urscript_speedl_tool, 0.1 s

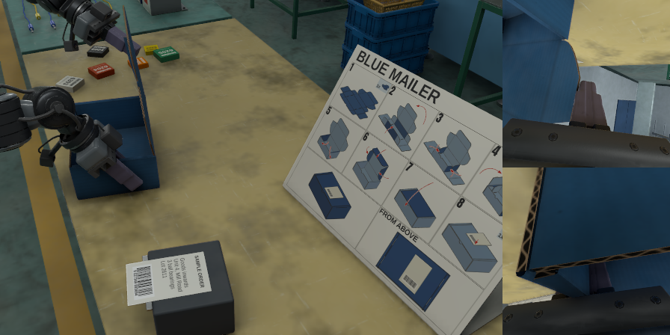R -225 609 770, 54 83 13, -23 0 97, 14. L -260 476 1063, 82 49 -31, 36 -1 93, 0. Base. Camera 1489, 0 60 80, 100 0 0

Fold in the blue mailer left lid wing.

speedl(in_tool([0.000, 0.000, 0.000, 0.00, 0.00, 0.00]), a=5) # right
rq_move(231) # right
speedl(in_tool([0.017, -0.123, -0.035, 0.00, 0.00, 0.00]), a=5) # left
rq_move(255) # left
set_base([0.000, 0.000, 0.00])
